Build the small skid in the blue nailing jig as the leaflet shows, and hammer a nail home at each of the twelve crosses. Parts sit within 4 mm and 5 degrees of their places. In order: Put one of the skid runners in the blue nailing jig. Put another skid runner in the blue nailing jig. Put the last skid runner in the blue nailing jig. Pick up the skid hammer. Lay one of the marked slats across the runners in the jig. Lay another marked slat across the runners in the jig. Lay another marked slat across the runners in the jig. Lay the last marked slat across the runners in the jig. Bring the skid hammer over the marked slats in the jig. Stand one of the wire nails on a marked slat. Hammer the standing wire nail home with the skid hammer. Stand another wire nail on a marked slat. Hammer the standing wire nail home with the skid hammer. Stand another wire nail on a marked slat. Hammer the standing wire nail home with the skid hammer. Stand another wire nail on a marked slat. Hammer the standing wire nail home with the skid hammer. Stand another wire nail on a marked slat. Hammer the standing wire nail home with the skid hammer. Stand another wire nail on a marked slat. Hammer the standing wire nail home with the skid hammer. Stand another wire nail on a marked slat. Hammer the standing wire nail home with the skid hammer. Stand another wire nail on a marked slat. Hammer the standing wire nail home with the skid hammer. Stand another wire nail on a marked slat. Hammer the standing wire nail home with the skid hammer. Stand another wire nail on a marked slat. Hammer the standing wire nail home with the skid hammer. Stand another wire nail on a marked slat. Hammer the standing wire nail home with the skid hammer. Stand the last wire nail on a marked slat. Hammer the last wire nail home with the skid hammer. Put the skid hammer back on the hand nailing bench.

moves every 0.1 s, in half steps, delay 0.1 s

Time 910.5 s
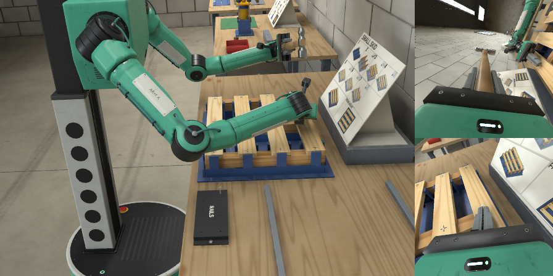C527 R578665613525552582596500471002e480642527 L573618669506468405501595468032e479652729

L499668478550500502500e501490522
L497402516466500499500e506504488
L493274530426500497500e511508466
L491354522448500496500e509508468
L494468506e503506480
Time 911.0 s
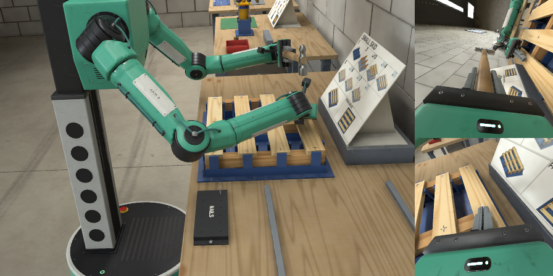C527 R578665613524552582596500471002e480642527 L574621668506473404501596473032e479651731

Le506502488
hold
hold
L494496498
L494522492502500500500
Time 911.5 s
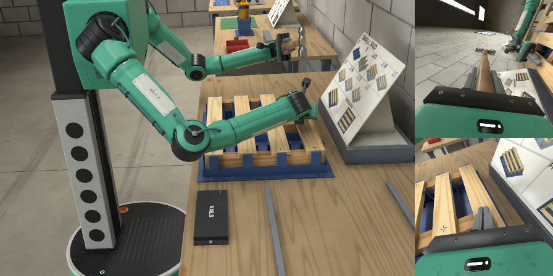C527 R578665613524552582596500471002e480642527 L573618669506468405501595468032e479652730

L499652474544500500500
L503740466572500501500
L498554494512500502500
L493296528434500496500e507504478
L491292528434500496500e511502478
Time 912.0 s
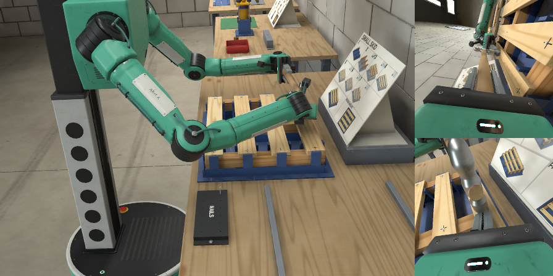C527 R578665613524552582596500471002e479642527 L573644665506495400500600495033e477652731

L493416516466500499500e507506478
L498490504e503508484
Le506502488
hold
hold
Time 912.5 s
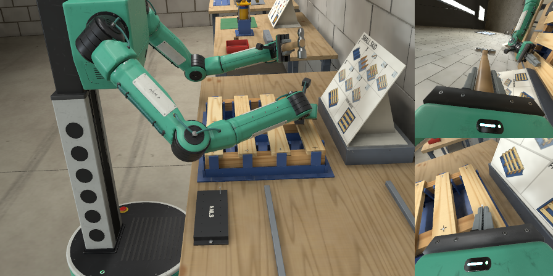C527 R578665613524552582596500471002e480642527 L573618669506468405501595468032e478653730

R498498500500500498512 L498494496498500498500
L498496494502500500500
L498496494502500500500
R496496496 L498496494502500500500
R489484476 L498494494502502500500
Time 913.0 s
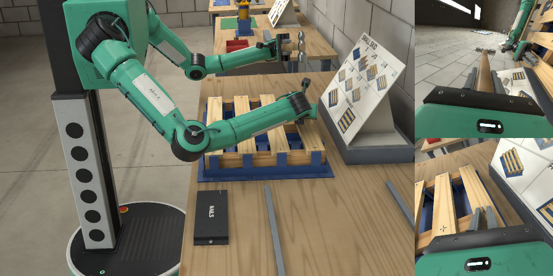C527 R578665613525551582596499471014e479642527 L573619667506473404501596473032e478652731

R480474451 L498494494502500500500
R465472427 L498494492502500500500
R449476416502500500500 L498494492502500500500
R435484414 L498496494502500500500
R427494416 L498522492510500500500
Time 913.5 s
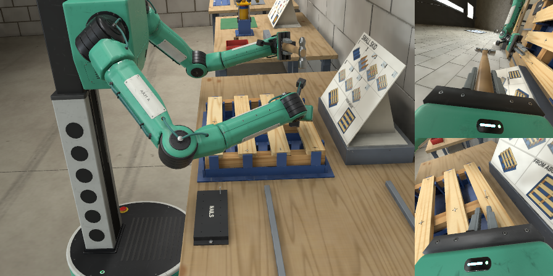C527 R569659596525551582596499471014e471640515 L573619666506482402500598482032e480649733

R425498419502500500500e424496441 L503650484548500502500
R425498419 L505742484574500503500
R427500418504498500500 L500556500514500502500
R425498417 L492346512450500498500
R425498417 L496468504498500498500
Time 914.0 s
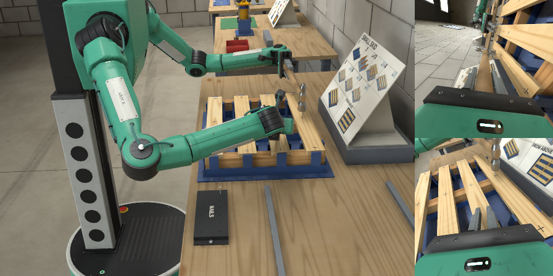C527 R550659574526549583596499471014e449637497 L574639664506501400499600501034e479649734

R423496419502500500500 L500660494556500500500e507482524
R427500420 L498562500518500503500e503492516
R433498426502498500500 L494326514446500498500e506504486
R456498454 L490324512448500500500e507504484
R481496485 L492418506e506500488
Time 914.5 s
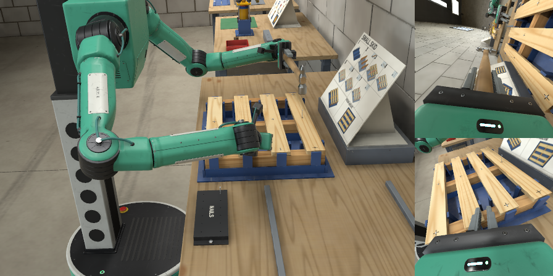C527 R531659552526548584596499471014e427626484 L573626664506490401501599490032e480649735

L498494504494500500500e502502492
Le504500492
Le502502492
R496498500 Le502504492
Le502504490
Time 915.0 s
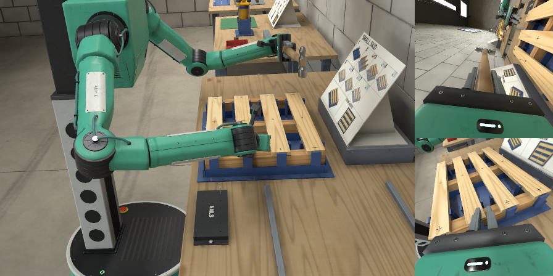C527 R530659552525548584596500471014e426624483 L573623665506488401500599488032e480648735

R492498494 Le504504490
R467500467502500500500 L498488504492500500500e504502490
R438504436 L500506504498500500500e504500494
R425510421502500500500e433450476 L504638492540498501500e500494510
R425518421e437456482 L504740488572498501500e500494514
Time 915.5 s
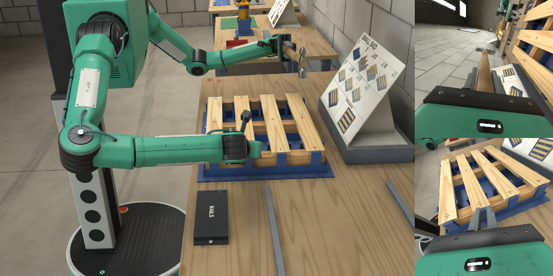C527 R522660542526547584596500471014e419619479 L574626665506492400501600492032e480648735

R427530425502500500500e444466490 L498562500516500501500e500502500
R429538428502500500500e448480498 L494352512454500500500e503506484
R432546432 L496474504502500500500e506492506
R438550440502500500500 L500662496556500502500e506488514
R461556463 L498558502514500504500e500500504
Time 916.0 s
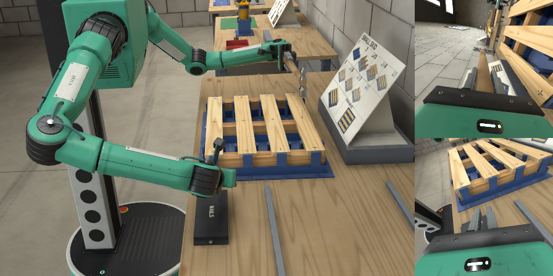C527 R503670522526546585596500471014e403610477 L574644663506509401500600509032e480648736

R481550485 L496348512452500498500e504504488
R492530496500498500500 L496472504498500500500e502496502
L498660498554500500500e504490510
L496556502514500502500e498502502
L494322510444500500500e503508482
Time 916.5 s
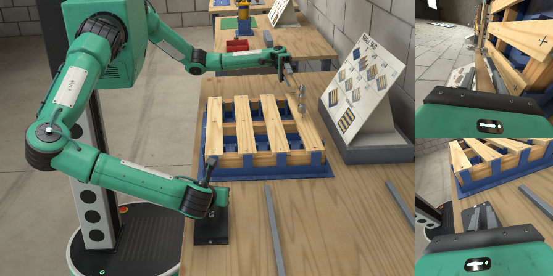C527 R499678518526545586596500471014e400615479 L574652663506516401500599516044e480648736

L490318508454500500500e507504484
L490410506
L494492504498500500500
hold
L500496504492500498500
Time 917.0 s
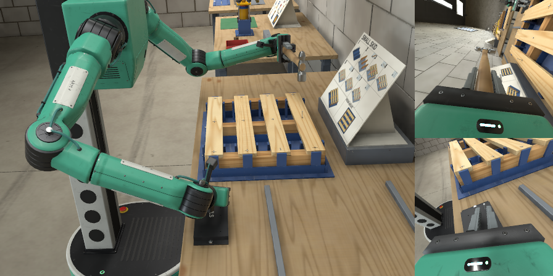C527 R499678518525545585596500471014e400615479 L573625664506492401500600492032e480648735

L498494502
R498498500
L496496502492500500500
hold
L498496502492500500500
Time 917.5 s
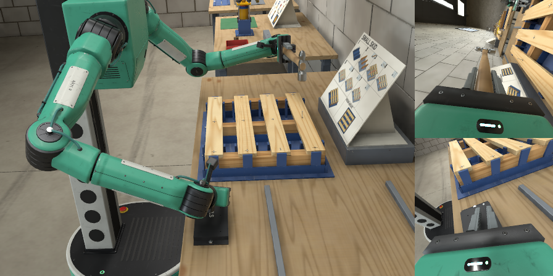C527 R500679518525545585596500471014e400615479 L573625665506490401500600490032e480649734

hold
R498496502
L498494500
L502492500492502502500
R498498502 L506576496518500503500
L508728492568498504500
